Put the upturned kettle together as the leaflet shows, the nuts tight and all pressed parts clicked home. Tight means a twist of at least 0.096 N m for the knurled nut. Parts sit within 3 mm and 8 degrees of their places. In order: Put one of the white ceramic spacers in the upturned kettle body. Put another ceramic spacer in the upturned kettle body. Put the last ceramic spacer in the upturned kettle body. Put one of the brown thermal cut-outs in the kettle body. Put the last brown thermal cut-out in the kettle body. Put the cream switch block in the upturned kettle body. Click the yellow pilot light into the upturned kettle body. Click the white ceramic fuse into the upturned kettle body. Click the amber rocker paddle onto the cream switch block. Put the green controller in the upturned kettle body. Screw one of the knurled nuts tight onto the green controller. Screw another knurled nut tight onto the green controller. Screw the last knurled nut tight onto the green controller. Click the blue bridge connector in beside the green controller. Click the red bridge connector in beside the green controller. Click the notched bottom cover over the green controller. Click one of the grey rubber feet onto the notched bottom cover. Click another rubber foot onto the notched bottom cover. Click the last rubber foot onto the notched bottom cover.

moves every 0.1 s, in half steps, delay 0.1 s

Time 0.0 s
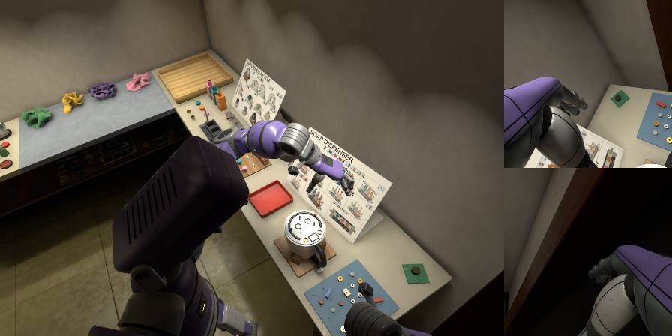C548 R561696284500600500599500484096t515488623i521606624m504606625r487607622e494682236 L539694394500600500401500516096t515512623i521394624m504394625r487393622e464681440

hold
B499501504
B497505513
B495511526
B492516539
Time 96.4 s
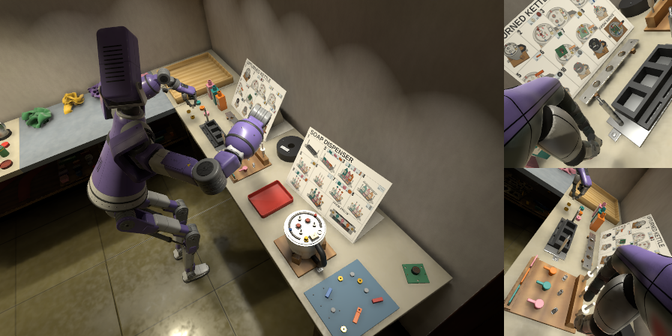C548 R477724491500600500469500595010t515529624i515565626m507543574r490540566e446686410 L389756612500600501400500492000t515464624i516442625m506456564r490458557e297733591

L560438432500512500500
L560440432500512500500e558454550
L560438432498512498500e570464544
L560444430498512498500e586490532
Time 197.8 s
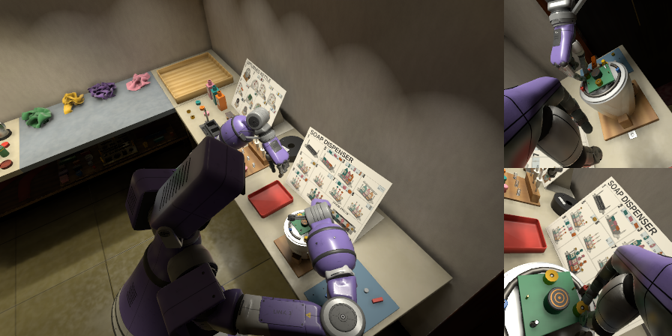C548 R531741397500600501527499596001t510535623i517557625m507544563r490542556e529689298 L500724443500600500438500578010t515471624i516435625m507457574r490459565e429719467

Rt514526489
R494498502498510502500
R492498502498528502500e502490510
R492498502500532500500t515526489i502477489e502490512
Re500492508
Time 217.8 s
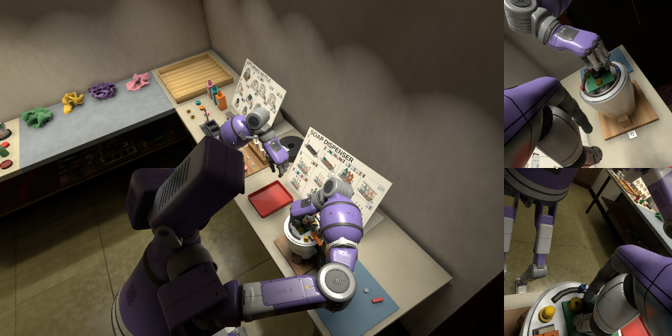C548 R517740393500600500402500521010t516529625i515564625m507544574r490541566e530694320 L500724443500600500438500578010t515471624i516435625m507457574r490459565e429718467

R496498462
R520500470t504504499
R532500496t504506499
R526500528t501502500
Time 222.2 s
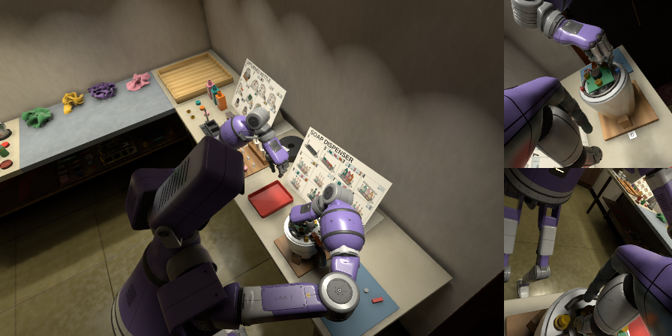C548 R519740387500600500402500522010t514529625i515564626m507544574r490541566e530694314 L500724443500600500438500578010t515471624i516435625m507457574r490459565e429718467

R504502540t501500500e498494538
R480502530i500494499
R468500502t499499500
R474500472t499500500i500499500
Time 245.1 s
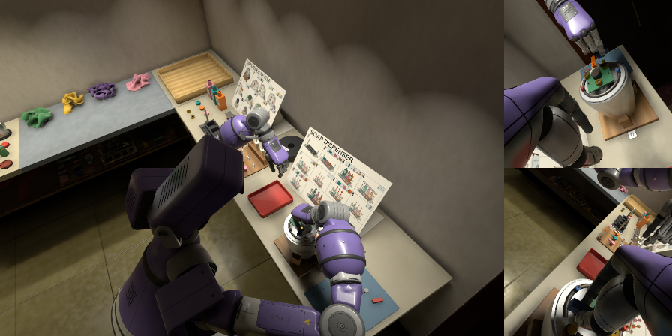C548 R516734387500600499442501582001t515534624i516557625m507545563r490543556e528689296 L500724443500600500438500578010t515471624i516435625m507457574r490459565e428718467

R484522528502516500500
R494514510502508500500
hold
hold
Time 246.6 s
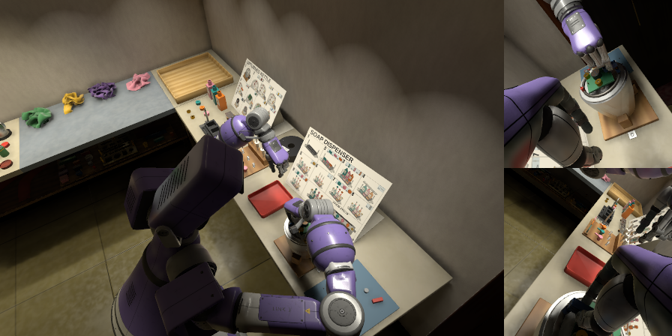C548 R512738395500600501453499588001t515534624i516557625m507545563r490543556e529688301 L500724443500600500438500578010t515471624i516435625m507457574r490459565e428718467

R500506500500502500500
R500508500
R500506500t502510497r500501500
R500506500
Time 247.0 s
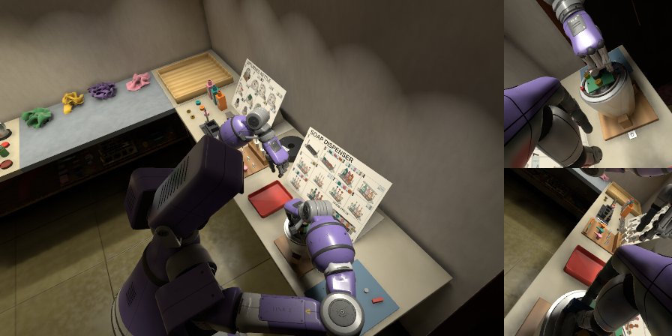C548 R511739395500600501454499589001t515534624i516557625m507545563r490543556e529689301 L500724443500600500438500578010t515471624i516435625m507457574r490459565e428718467

R500508500
R500508500
R500506500
R500508500
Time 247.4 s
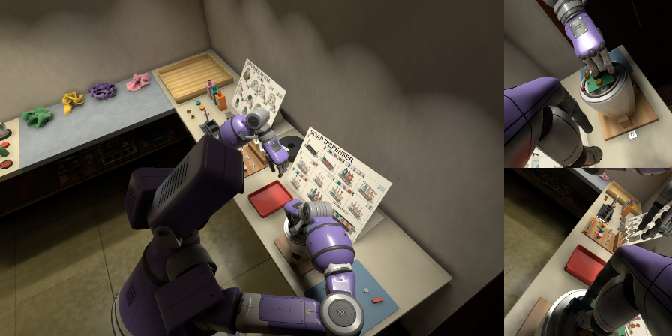C548 R511740395500600501454499589001t515534624i516557625m507545563r490543556e529689301 L500724443500600500438500578010t515471624i516435625m507457574r490459565e428718467

hold
R500504500
R500500500
R500496500
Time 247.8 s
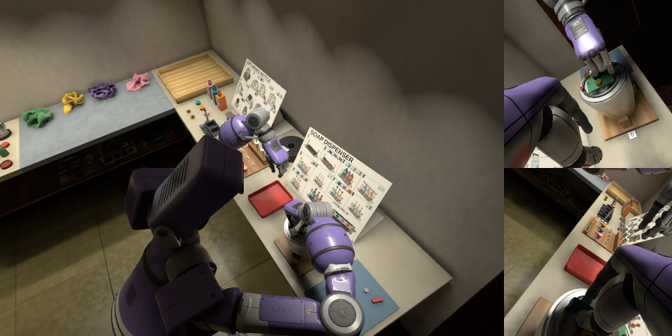C548 R511740395500600501454499589001t515534624i516556625m507545563r490543556e529690301 L500724443500600500438500578010t515471624i516435625m507457574r490459565e428718467

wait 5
R498498500
hold
hold
Rt501507498i501493498
Rt500502499i500498499
Rt500499500i500501500
Rt500499500i500501500
R500498500t501499500i500502500
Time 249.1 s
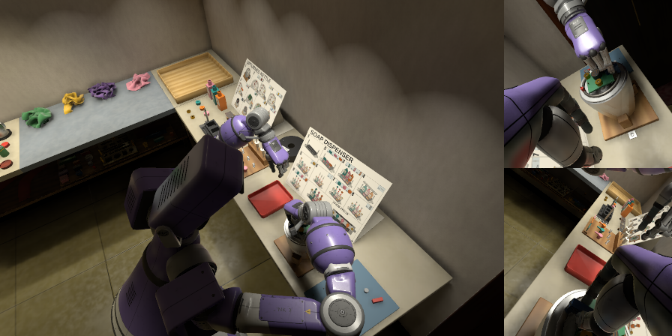C548 R511740395500600501454499589003t515533624i516558625m507545563r490543556e529689301 L500724443500600500438500578010t515471624i516435625m507457574r490459565e428718467

Rt501498500i500502500
Rt500498500
Rt500499500i500502500m500500501
R500496500t499501500i499503500m500500502r500498504
R500480500m500499507r500499505
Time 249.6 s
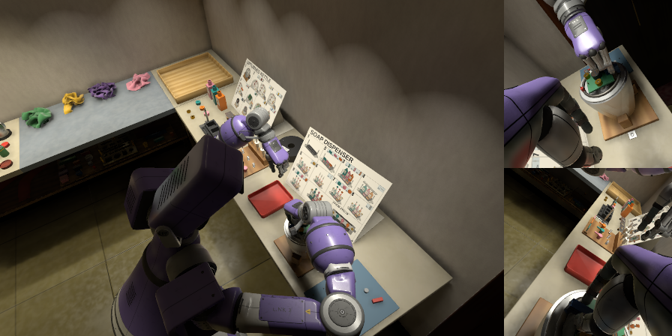C548 R511740395500600501454499589007t515530624i516560625m507545563r490543556e529689301 L500724443500600500438500578010t515471624i516435625m507457574r490459565e428718467

R506462496t500501500m500499505r500499505
R528462476500504500500t500499500m500498505r500499505
R556474455500506500500t500499500m499499504r500499505e490490454
R577486437500508500500r500499504e487498442
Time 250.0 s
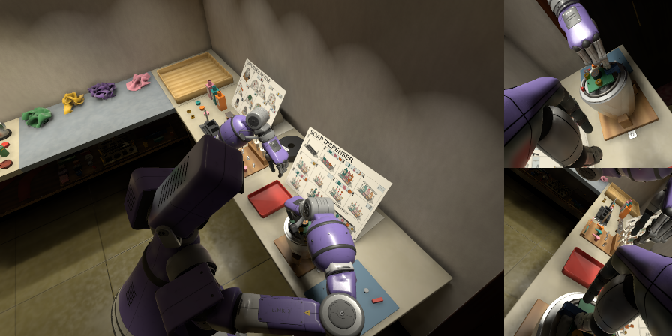C548 R513734393500600501455499589006t515531624i515563625m507543569r490542562e528687299 L500724443500600500438500578010t515471624i516435625m507457574r490459565e428718467

R585496431500510500500r500499502e485506442
R591508427500510500500m500501502e482512444
R587522429498510500500e484512456
R579542435498510500500m500501502
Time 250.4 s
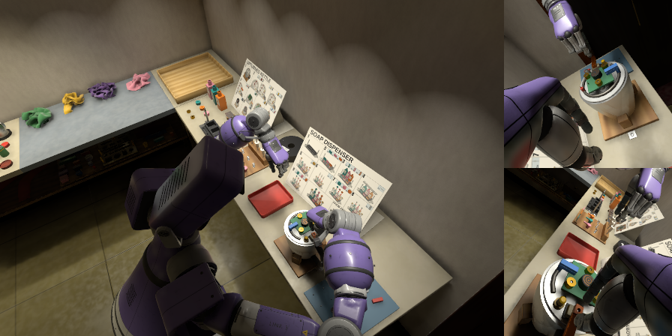C548 R531733379500600502461499592007t515531624i515563625m506542572r490540566e525688286 L500724443500600500438500578010t515471624i516435625m507457574r490459565e428718467

R577560439498510500500
R573570441500508500500
R569572445500508500500
R569574443498510500500
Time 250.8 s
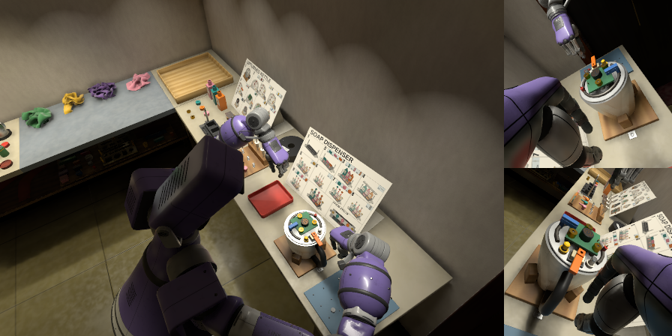C548 R547744366499600501467499594007t515531624i515563625m506543574r490540566e523693280 L500724443500600500438500578010t515471624i516435625m507457574r490459565e428718467

R571574443498510498500e496522496
R571574443498510498500e500522504
R571574443500510498500e502526510
R568576445500510500500
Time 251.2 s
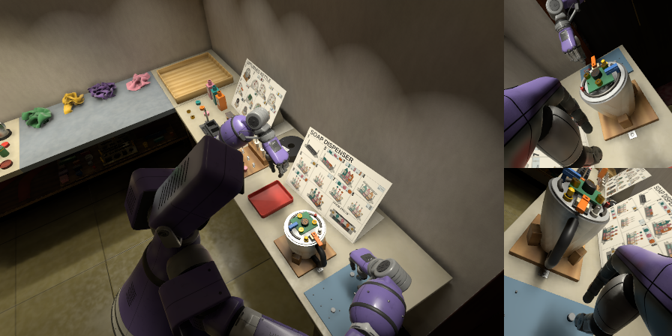C548 R561759354499600500473499596007t515531624i515563625m506543574r490540566e522699279 L500724443500600500438500578010t515471624i516435625m507457574r490459565e428718467

R569574445498510498500
R560564451498508498500
R548550460500508498500
R528530476
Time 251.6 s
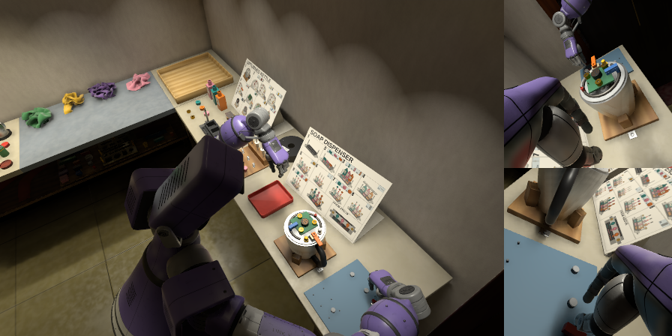C548 R575774343499600500480500598007t515531624i515563625m506543574r490540566e523706285 L500724443500600500438500578010t515471624i516435625m507457574r490459565e428718467

hold
R502500500498502498500
R500500500
hold
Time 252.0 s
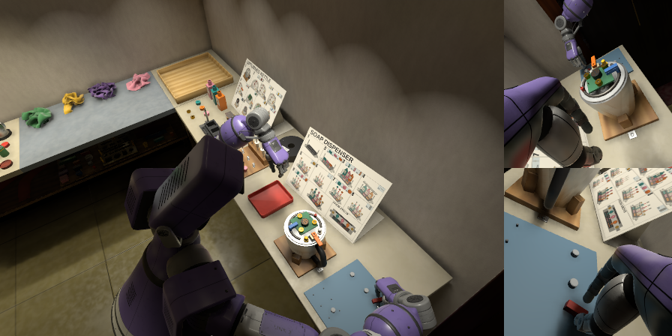C548 R579778340500600500482500598007t515531624i515563625m506543574r490540566e524709287 L500724443500600500438500578010t515471624i516435625m507457574r490459565e428718467

R500502502t500498500i500502500
R500510508
R500520516
R500524516
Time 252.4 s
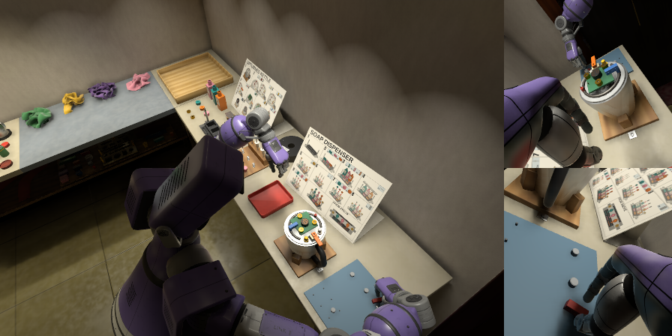C548 R579779340500600500483500599009t515529624i515564625m506544574r490540566e524709288 L500724443500600500438500578010t515471624i516435625m507457574r490459565e428718467

R500524510
R500522504
R500518500
R500512500
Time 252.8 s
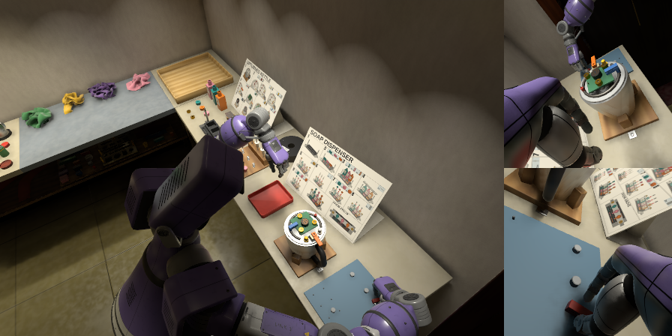C548 R579784343500600500483500599010t515529624i515564625m506544574r490540566e524712291 L500724443500600500438500578010t515471624i516435625m507457574r490459565e428718467

hold
hold
hold
Rt500505500i500495500
hold
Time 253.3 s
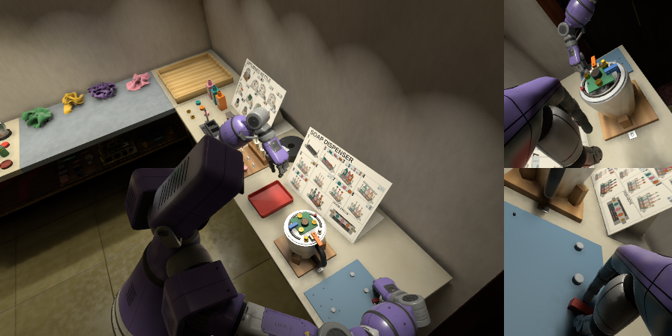C548 R579785343500600500483500599010t515529624i515564625m506544574r490540566e524713291 L500724443500600500438500578010t515471624i516435625m507457574r490459565e428718467

Ri500495500
Rt500504500i500494500
Ri500495500
Rt501500500i500498499
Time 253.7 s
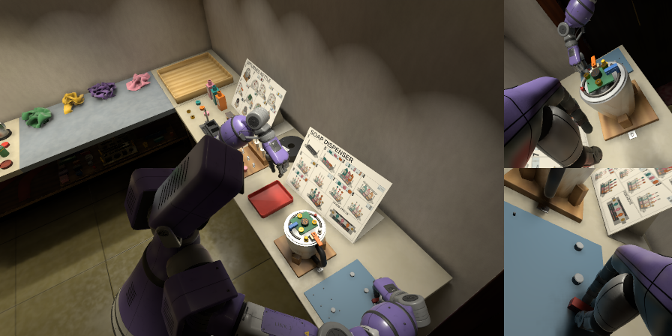C548 R579785343500600500483500599002t515534624i516558626m506544574r490540566e524713291 L500724443500600500438500578010t515471624i516435625m507457574r490459565e428718467

Rt501504499i501495498m500500499r500500499
Rt501509497i502491496m500500497r500500497
R498492502t501511497
R494476506500498500500i502491497m500500497r500500497
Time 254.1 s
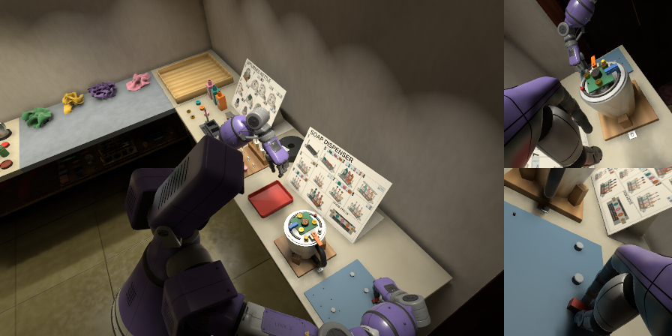C548 R579785343500600500483500599001t515534624i516557625m506544572r490540564e524713291 L500724443500600500438500578010t515471624i516435625m507457574r490459565e428718467

R484458520500496500500i501491497m500500497r500500497e504472482
R468446542500492502500m500500497e502464480
R455438558500492502500i501490497m500500497r500500497e502464482
R449434566500490500500e502468488
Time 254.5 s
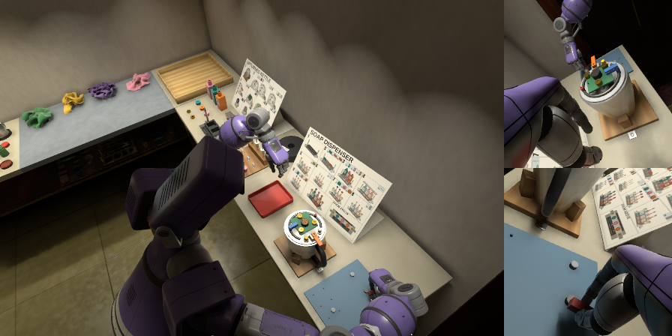C548 R574776349500600500479500598001t515535624i516557625m506544569r490540561e524708288 L500724443500600500438500578010t515471624i516435625m507457574r490459565e429718467

R449432566500490500500m500500497r500501497e504468496
R449434566500490502500e506470506
R449434566502490502500m500500497r500501498e508472512
R449434568502490500500
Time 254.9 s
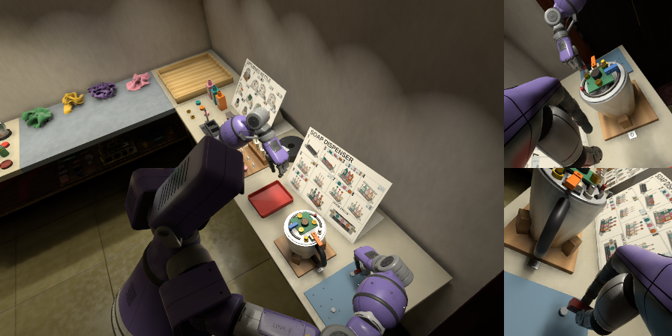C548 R564762362500600499472500596001t515535624i516557626m506544566r490541557e525701287 L500724443500600500438500578010t515471624i516435625m507457574r490459565e429718467

R449434568500490500500m500501498r500501499
R449432566500490500500
R449432566500492502500
R449432566500490502500e510466536
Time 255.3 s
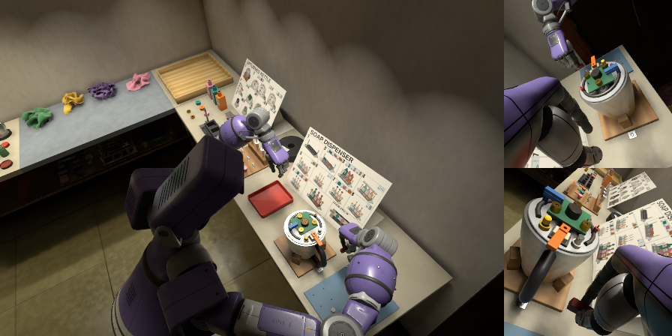C548 R553748376500600500466500594001t515535624i516557626m506545564r490542556e527695291 L500724443500600500438500578010t515471624i516435625m507457574r490459565e428718467

R447436568500490502500e510464542
R447442570500490500500
R443460573502490500500
R439488577502490500500
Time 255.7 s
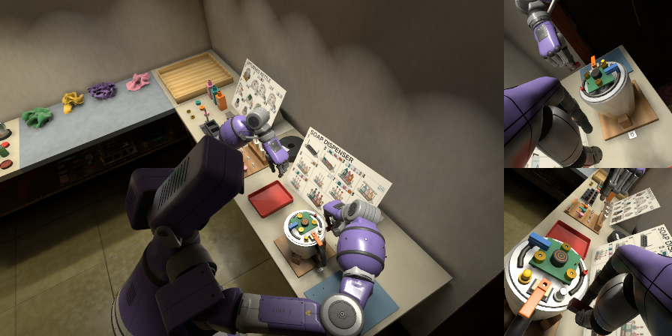C548 R542735390500600500459500591001t515535624i516557626m506545564r490542556e529689300 L500724443500600500438500578010t515471624i516435625m507457574r490459565e428718467

R443512571500492500500e505498558
R457520558500492500500e504502552
R472516536502492500500e502504534
R488508514
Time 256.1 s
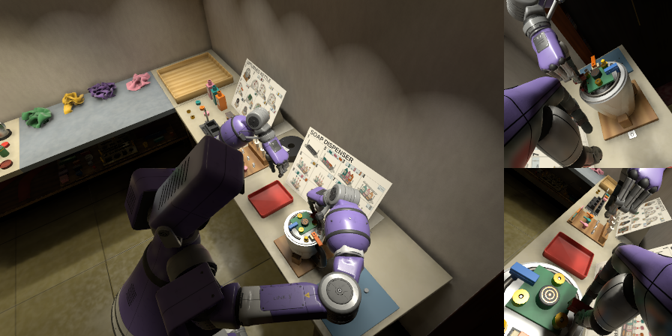C548 R531737404500600500453500588001t515535624i516557626m506545564r490542556e530688312 L500724443500600500438500578010t515471624i516435625m507457574r490459565e429718467

R498502502
hold
hold
hold
R500504500500510502500
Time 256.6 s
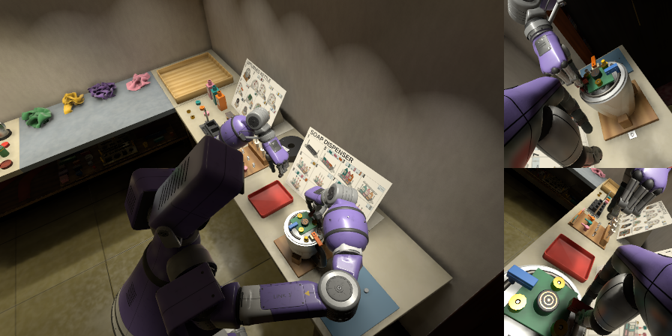C548 R530737405500600500452500588001t515535624i516557626m506545564r490542556e530688313 L500724443500600500438500578010t515471624i516435625m507457574r490459565e428718467

R500506500502516502500
R500508500502512502500
R500508502
R500508500
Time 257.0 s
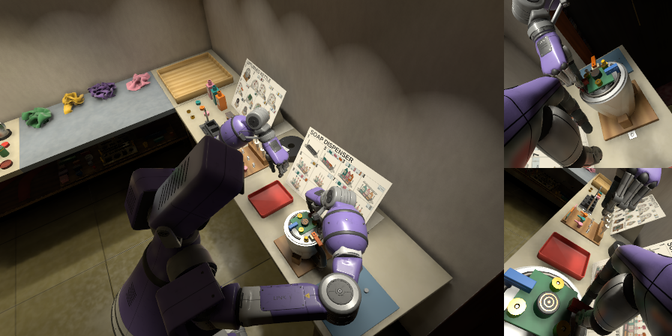C548 R530739405498600501459498591001t515535624i516557626m506545564r490542556e530689311 L500724443500600500438500578010t515471624i516435625m507457574r490459565e428718467

R500506500
R500508500
R500508500
R500508500
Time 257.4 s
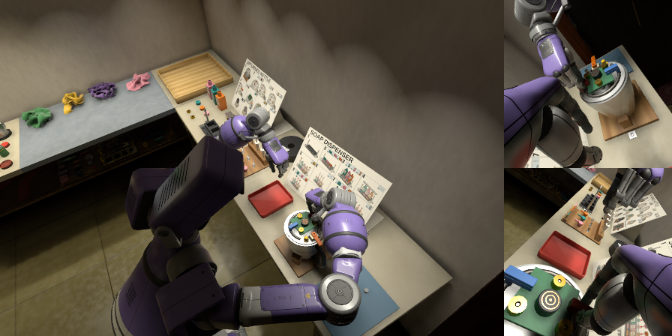C548 R530740405499600501459498591001t515534624i516557625m506545564r490542556e530690311 L500724443500600500438500578010t515471624i516435625m507457574r490459565e428718467

hold
R500506500
hold
R500500502
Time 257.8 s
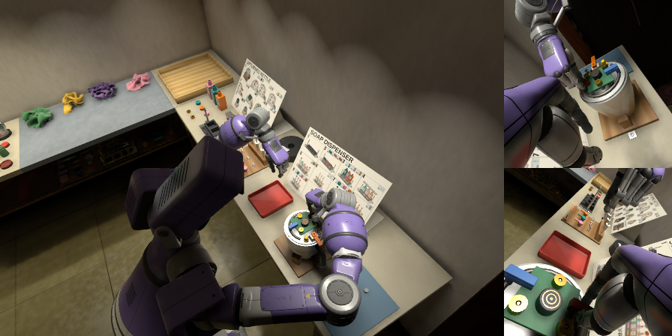C548 R530740405499600501459498591001t515534624i516556625m506545564r490542556e530690311 L500724443500600500438500578010t515471624i516435625m507457574r490459565e428718467

R498496502
hold
R500498500i501492497m500500499r500501499
hold
Rt502511496
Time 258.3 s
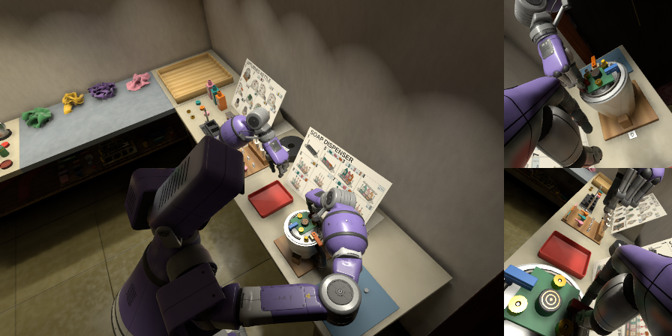C548 R530740405499600501459498591001t515534624i516556625m506545563r490543555e530690311 L500724443500600500438500578010t515471624i516435625m507457574r490459565e429718467

Rt502508497i501494498 Lt500502500i500499500
Rt500503499i500498499
Rt500499500i500501500
Rt500499500i500501500 Li499499500
Rt500498500i500502500
Rt500498500i500502500
Rt500497500i500503500
Rt500499500i499504500m500500502r500499502
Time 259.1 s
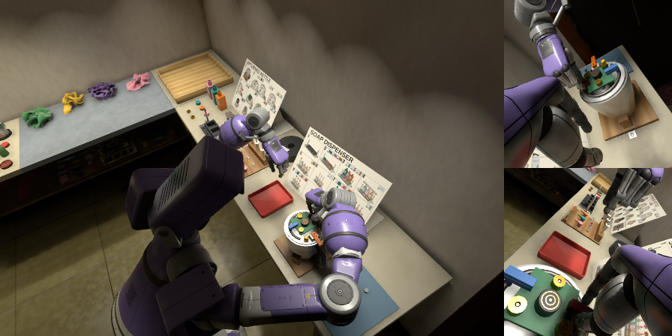C548 R530740405498600501459498591006t515531624i516559625m506545563r490543555e530690311 L500724443500600500438500578013t515473624i515434625m507457574r490459565e428718467

R500498498m500499505r500498506 L500502502500496500500
R502482492t500501500m500497506r500497507 L500510516500478500500
R506466480500502498500m500499506r500498506 L502520530500460500500
R516456450498504498500r500499505 L502530542500450500500
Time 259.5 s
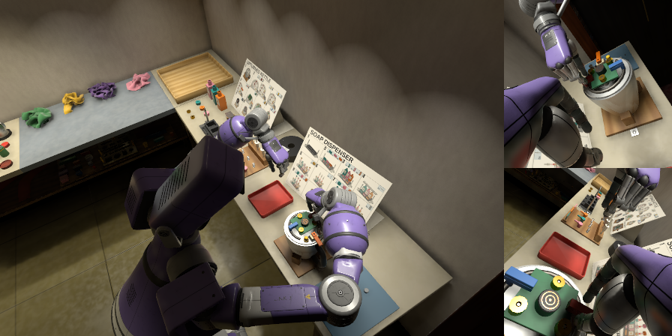C548 R531737404499600501459498591007t515530624i515563625m506543568r490540562e530689311 L500726445500600500430500572013t515473624i515434625m507457574r490459565e427719468

R529456422498504500500m500501504e491478428 L502536550500446500500
R535464402500504500500m500500502e487482418 L504538554500446500500
R535476398500504500500m500500502 L503540558500446500500
R535482396498506500500m500500502 L503540558502448500500
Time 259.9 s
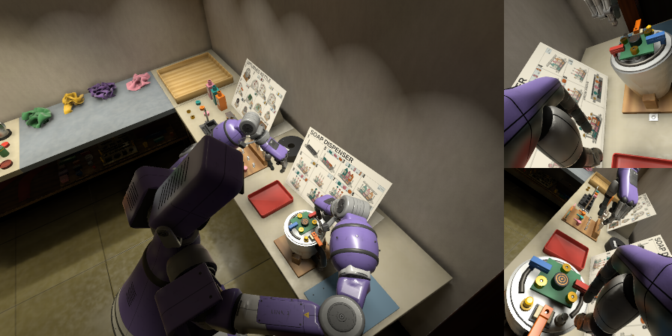C548 R536729388500600501462499593007t515531624i515563625m507543572r490540565e528685298 L501733455500600499409500541013t515473624i515434625m507457574r490459565e417721469

R537484396r500500501 L503542560502448500500
R537484396498504500500 L503540558502448500500
R537486398498504502500e469498432 L503542560500446500500
R531488410498506502500 L501542558500446498500
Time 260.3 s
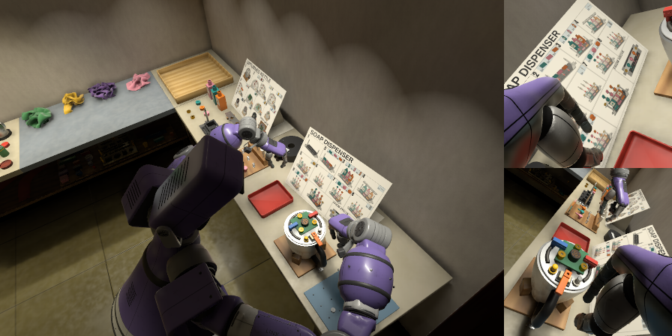C548 R544726366500600501466499594007t515531624i515563625m507543574r490540566e523686281 L502742468499600499400499504013t515473624i515434625m507457574r490459565e411723469

R525490430498504500500 L501542560502446500500
R514494462 L503540560502446500500
R506498486498502500500 L505542560502446500500
L503544558502446500500
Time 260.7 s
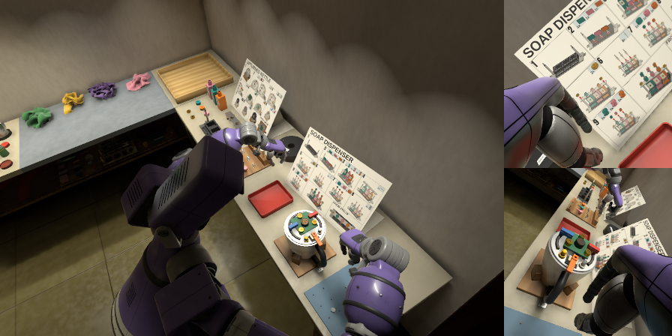C548 R548724354500600500468500595007t515531624i515563625m507543574r490540566e518686272 L502750480500600499406500465013t515473624i515434625m507457574r490459565e409726468

L503544558500446500500
L503540556500448500500
L504536552502448500500
L504532546502446500500
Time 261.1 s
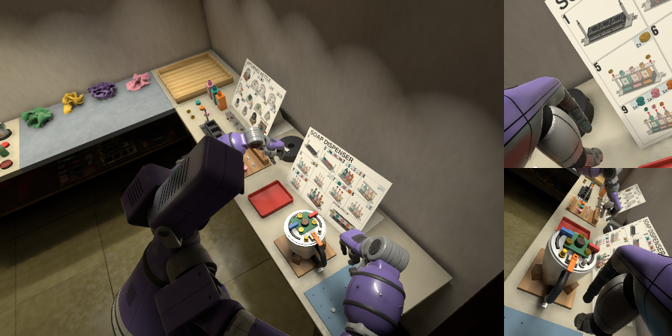C548 R548724354500600500469500595007t515531624i515563625m507543574r490540566e518686272 L503759493500600499426500432013t515473624i515434625m507457574r490459565e412730466

L504528536502450500500
L502516520502468502500
hold
hold
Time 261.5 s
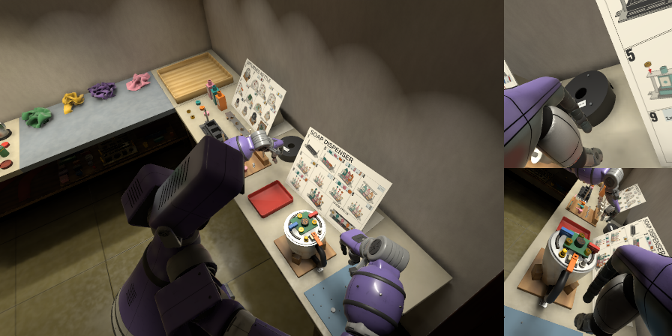C548 R548724354500600500469500595007t515531624i515563625m507543574r490540566e519686272 L503763499500600500448500414013t515473624i515434625m507457574r490459565e418733463

hold
hold
B505504500
B513511500
B522520499
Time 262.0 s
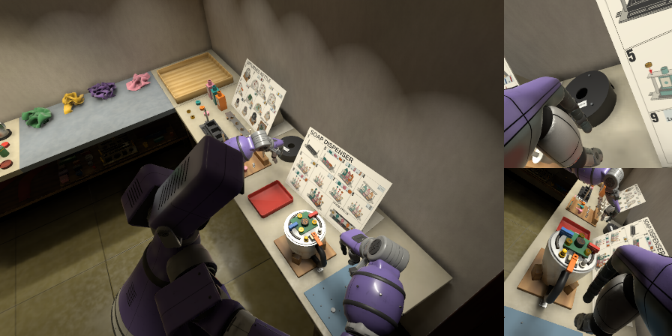C548 R548724354500600500468500595007t515531624i515563625m507543574r490540566e519686273 L503763499500600501448500414013t515473624i515434625m507457574r490459565e418733464

L502506506498500500500 B530527499
B534531499
L500502502 B537532500
B535531500
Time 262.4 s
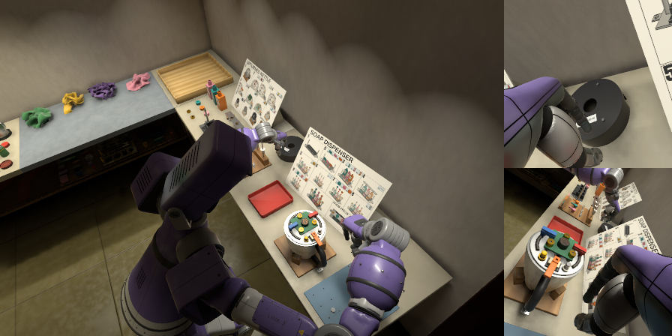C548 R554724369500600500469500595007t515531624i515563625m507543574r490540566e524686287 L509763513500600500448500414013t515473624i515434625m507457574r490459565e424733478

B532528499
B526524499
B517516500
B508507500
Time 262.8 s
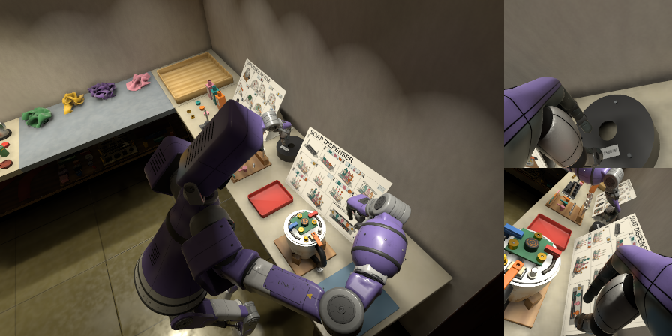C548 R560724386500600499469501595007t515531624i515563625m507543574r490540566e530686304 L515764531500600500448500415013t515473624i515434625m507457574r490459565e430733495

hold
hold
hold
hold
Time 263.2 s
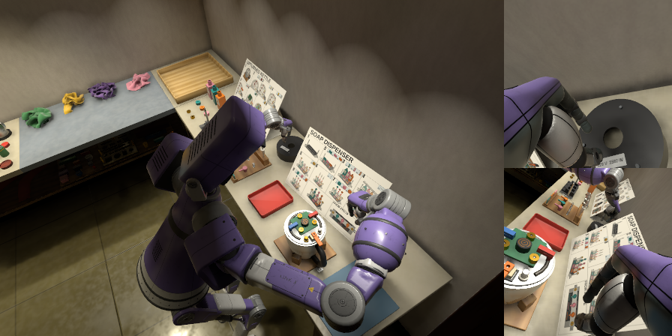C548 R561724387500600500469500595007t515531624i515563625m507543574r490540566e531686306 L516763532500600500448500415013t515473624i515434625m507457574r490459565e431733497

hold
hold
hold
E504499
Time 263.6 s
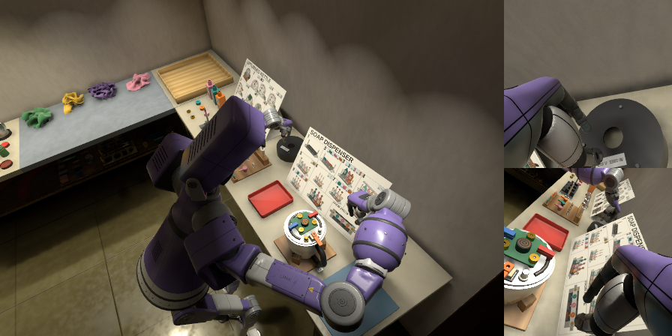C548 R561724388500600500469500595007t515531624i515563625m507543574r490540566e531686306 L516763533500600500448500415013t515473624i515434625m507457574r490459565e431733497

E522499
E551498
E585496
E616495
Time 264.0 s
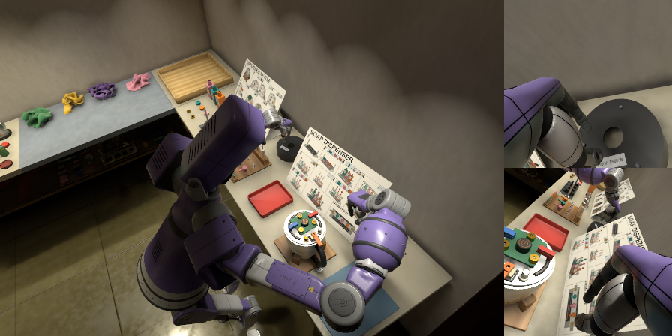C548 R561724388500600500469500595007t515531624i515563625m507543574r490540566e531686306 L516763533500600500448500415013t515473624i515434625m507457574r490459565e431733497

E639494
E651494
E651494
E638494
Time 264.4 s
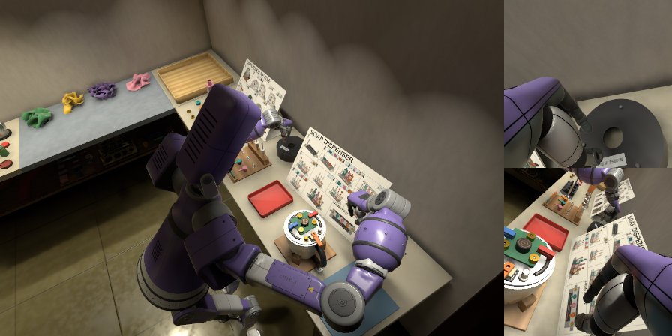C548 R561724388500600500469500595007t515531624i515563625m507543574r490540566e531686306 L516763533500600500448500415013t515473624i515434625m507457574r490459565e431733497

E614495
E580497
hold
hold
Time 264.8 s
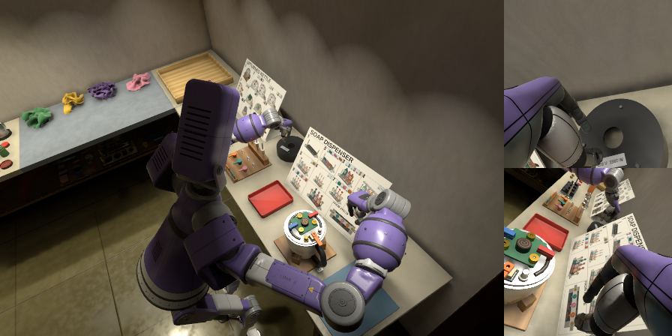C548 R561724388500600500469500595007t515531624i515563625m507543574r490540566e531686306 L516763533500600500448500415013t515473624i515434625m507457574r490459565e431733497

hold
hold
hold
hold
hold
